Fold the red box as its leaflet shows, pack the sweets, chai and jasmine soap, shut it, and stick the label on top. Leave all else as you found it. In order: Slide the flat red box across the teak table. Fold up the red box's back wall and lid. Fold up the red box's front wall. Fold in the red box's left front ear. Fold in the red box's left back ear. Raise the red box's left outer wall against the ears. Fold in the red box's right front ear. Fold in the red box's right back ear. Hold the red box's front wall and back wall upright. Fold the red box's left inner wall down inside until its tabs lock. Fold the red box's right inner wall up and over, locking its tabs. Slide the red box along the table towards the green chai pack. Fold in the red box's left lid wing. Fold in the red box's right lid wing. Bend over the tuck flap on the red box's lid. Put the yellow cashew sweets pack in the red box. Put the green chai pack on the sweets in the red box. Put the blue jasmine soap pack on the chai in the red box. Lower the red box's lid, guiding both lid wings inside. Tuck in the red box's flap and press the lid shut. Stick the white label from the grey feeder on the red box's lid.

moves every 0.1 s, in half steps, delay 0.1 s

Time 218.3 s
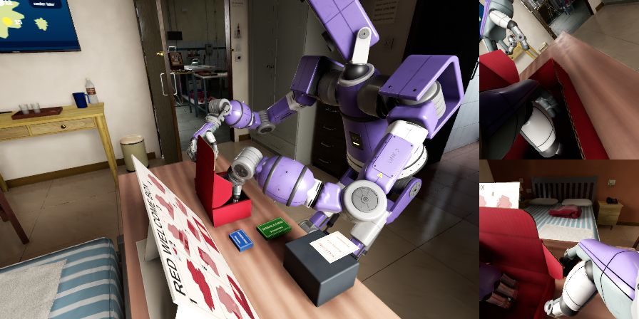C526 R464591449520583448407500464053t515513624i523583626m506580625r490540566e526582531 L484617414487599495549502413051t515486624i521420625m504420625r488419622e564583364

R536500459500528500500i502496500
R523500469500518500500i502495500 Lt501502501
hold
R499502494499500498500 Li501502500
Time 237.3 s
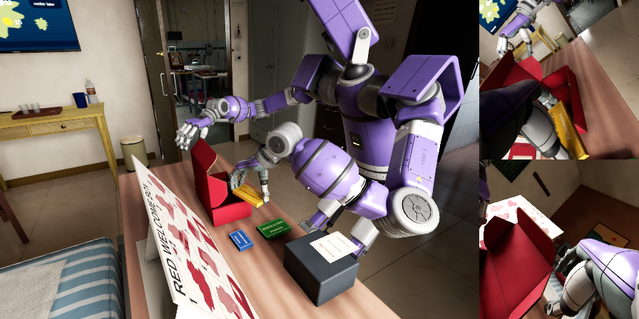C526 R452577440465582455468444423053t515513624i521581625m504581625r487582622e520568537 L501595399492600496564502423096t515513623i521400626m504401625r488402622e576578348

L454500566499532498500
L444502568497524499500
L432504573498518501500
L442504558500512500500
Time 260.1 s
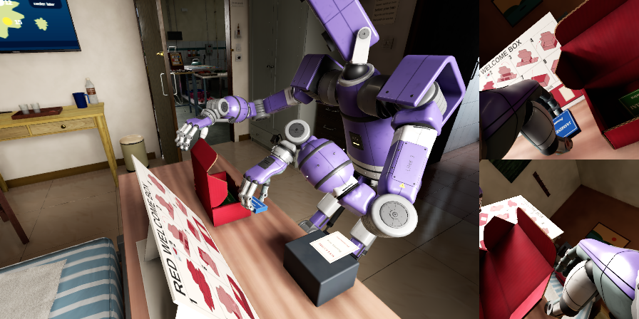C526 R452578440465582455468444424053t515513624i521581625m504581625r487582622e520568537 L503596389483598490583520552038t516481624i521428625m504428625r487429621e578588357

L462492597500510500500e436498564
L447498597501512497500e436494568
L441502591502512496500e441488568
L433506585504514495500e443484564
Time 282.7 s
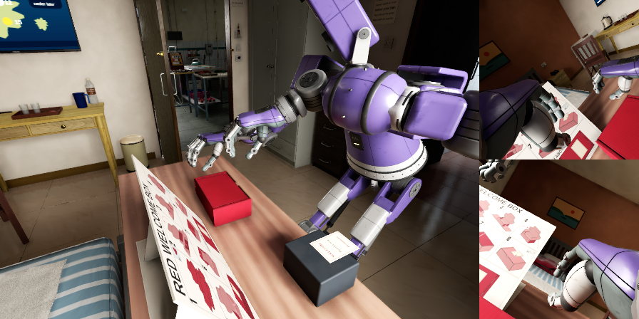C526 R462582418454578457432438460028t515525624i521569625m504569626r487569622e525591514 L495558386467594501594533499028t515475624i521432625m504432625r488431622e585525328

R508502497t500501500m500499500r500499500
R544502480i500499500
R582504461
R601504451i500499500
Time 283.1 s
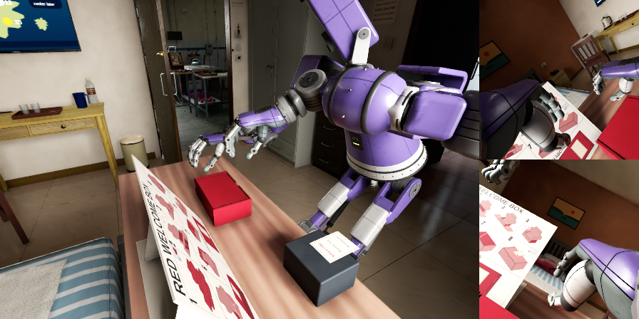C526 R466583417454578457432438460027t515526624i521568625m504568626r487569622e526592512 L495558386467594501594533499028t515475624i521432625m504432625r488431622e585525328

R604506451
R606504450e543536445
R604504451500498500500e543532445
R606504450e550530440
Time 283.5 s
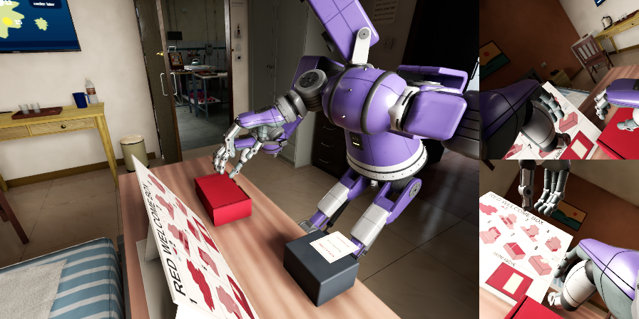C526 R487584407454578457432438460026t515526624i521568625m504568625r487568622e534601501 L495558386467594501594533499028t515475624i521432625m504432625r488431622e585525328

R604506451e553528438
R606506450e558524435
R606506450e562520437
R603504450e563514439
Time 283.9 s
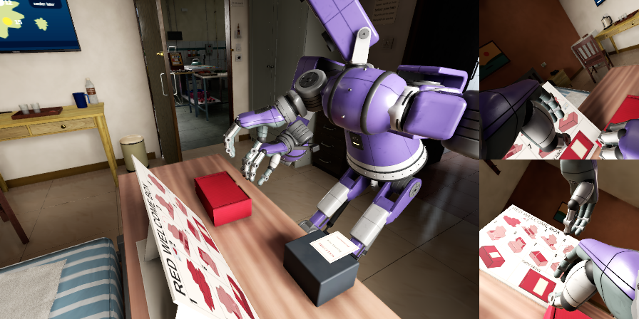C526 R509585396454578457433438460026t515526624i521568625m504568625r487568622e545607489 L495558386467594501594533499028t515475624i521432625m504432625r488431622e585525328

R603504450e563510442
R603506450e558504445
R606504450e530496443
R606504450e500486436
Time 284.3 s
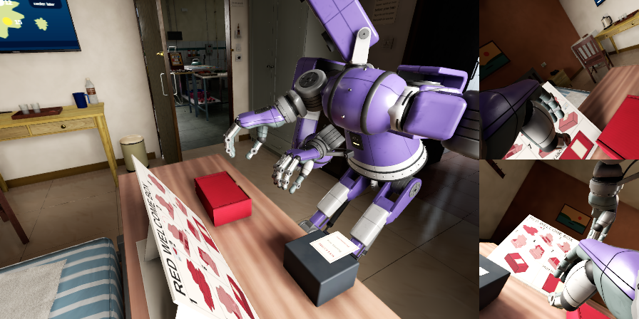C526 R530586386454578457433438460026t515526624i521568625m504568625r487568622e558609477 L495558386467594501594533499028t515475624i521432625m504432625r488431622e585525328

R602504452501498497500e483478428
R604506451e503476425
R606506450e536480433
R606506450500498500500e572486445
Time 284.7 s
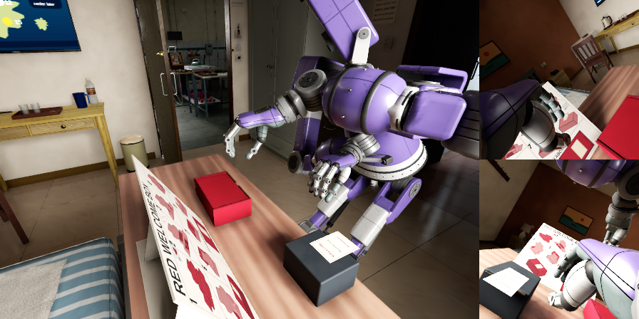C526 R552586376455578456433438459026t515526624i521568625m504568625r487568622e558605462 L495558386467594501594533499028t515475624i521432625m504432625r488431622e585525328

R596504454e578486458
R560502472
R521500489
R502500499
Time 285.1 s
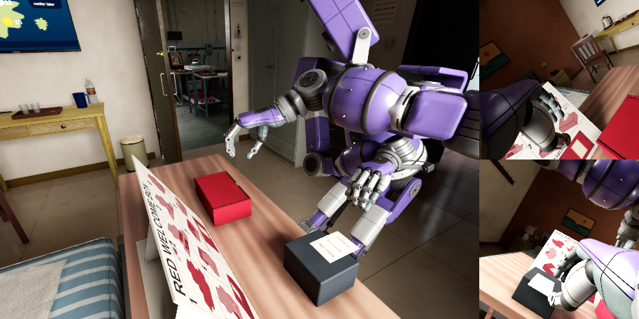C526 R571587367455578456433438459026t515526624i521568625m504568625r487568622e572602453 L495557386467594501594533499028t515475624i521432625m504432625r488431622e585525328

hold
R499502498498500501500
R497518492491500513500e506510520
R495534484481502526500e512518538
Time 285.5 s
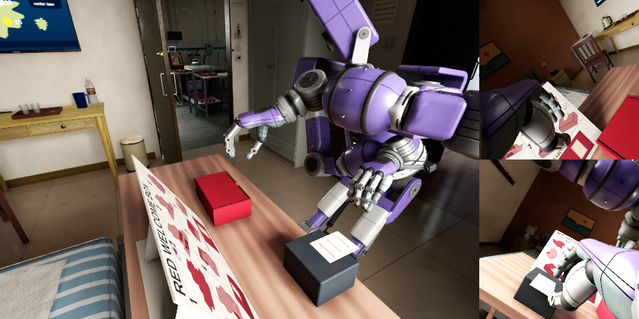C526 R571587367455578456433438459026t515526624i521568625m504568625r487568622e572602453 L495558386467594501594533499028t515475624i521432625m504432625r488431622e585525328

R494544483475502532500e517518542
R494542480475502532500e513514532
R492544479477502531500e509508518
R489542479479502527500e503502505
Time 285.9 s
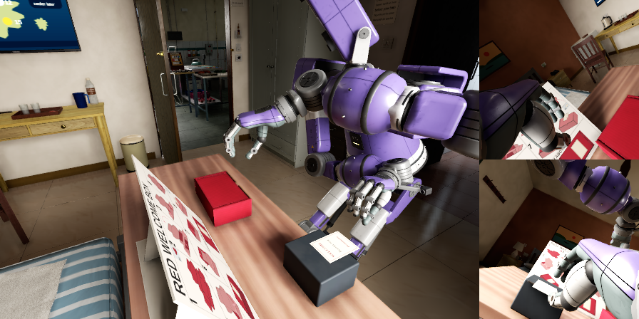C526 R569594363440560446447421471026t515526624i521568625m504568625r487568622e575605460 L495558386467594501594533499028t515475624i521432625m504432625r488431622e585525328

R477534479486500518500e491498496
R466526476492500510500
R465516477
R469506481
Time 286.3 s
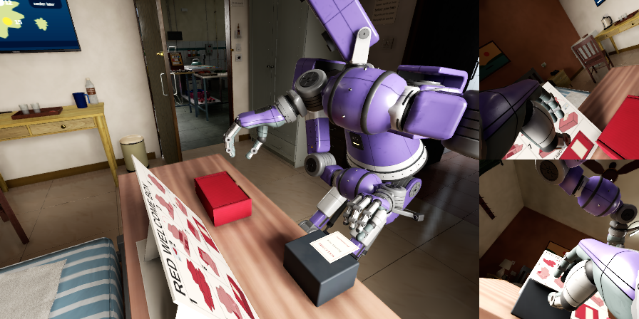C526 R564601358432544441459411480026t515526624i521568625m504568625r487568622e574605459 L495558386467594501594533499028t515475624i521432625m504432625r488431622e585525328

R474502485
R478502488
R486500492
R493498497
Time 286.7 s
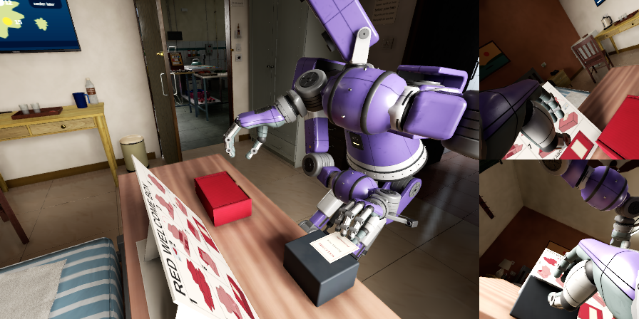C526 R559602355432544441459411480026t515526624i521568625m504568625r487568622e571604457 L495558386467594501594533499028t515475624i521432625m504432625r488431622e585525328

hold
hold
Rt500502500i500497500m500497500r500497500
Rt500504500i500495500m500495500r500494500
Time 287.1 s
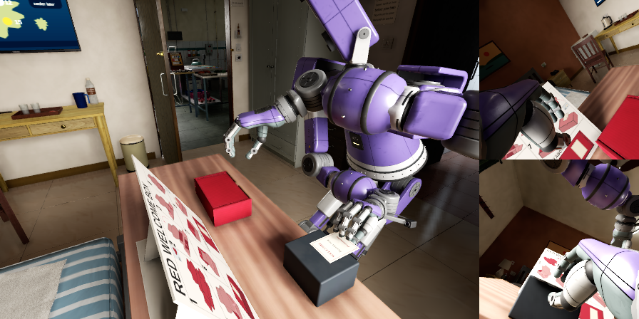C526 R558602354432544441459411480026t515526624i521567625m504568625r487568622e571604457 L495558386467594501594533499028t515475624i521432625m504432625r488431622e585525328

Rt500504500i500495500m500494500
Rt500504500i500495500m500494500r500494500
Rt500504500i500495500m500494500r500494500
Rt500504500i500495500m500494500r500494500
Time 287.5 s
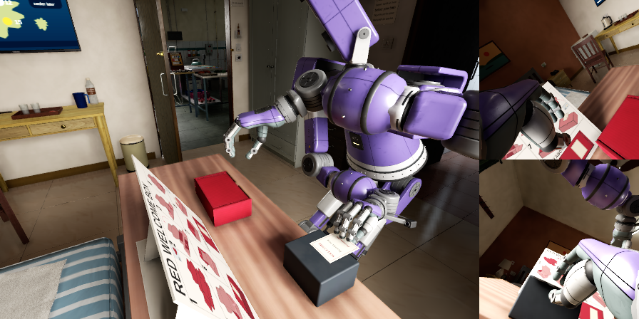C526 R558602354432544441459411480014t515531624i521561626m504560626r487561622e571604457 L495558386467594501594533499028t515475624i521432625m504432625r488431622e585525328

Rt500504500i500494500m500494500r500494500
Rt500504500i500494500m500494500r500494500
Rt500504500i500494500m500495500r500495500
Rt500504500i500495500m500499499r500499499
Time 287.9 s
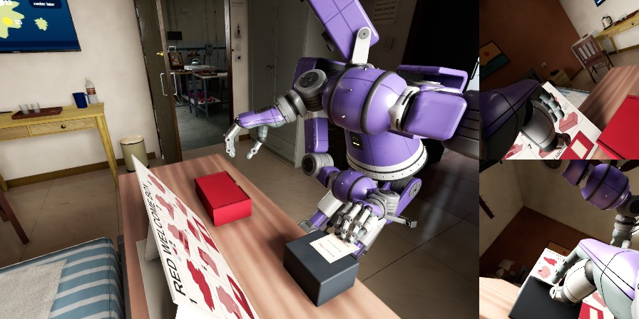C526 R558602354432544441459411480003t515536624i521554626m504554626r487554622e571604457 L495558386467594501594533499028t515475624i521432625m504432625r488431622e585525328

Rt500506500
Rt500505499i500497499m500495498r501497499
R497502499t501509497i499494498m500493498r501497499
Rt502514494i499492496m501492497
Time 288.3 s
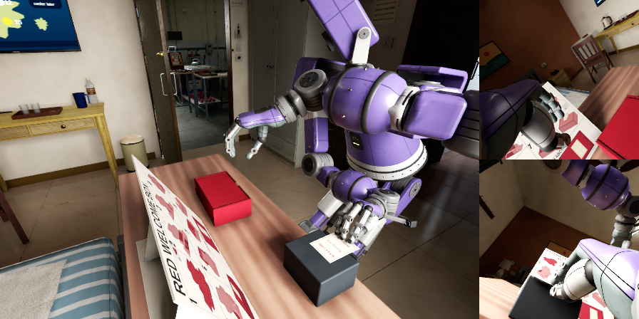C526 R558601354432544441459411480001t515536625i521550626m504554626r487553622e571604457 L495558386467594501594533499028t515475624i521432625m504432625r488431622e585525328

Rt502516494i499494497r500497499
Rr500498499
Rt501513495i500493497
Ri500493497
hold
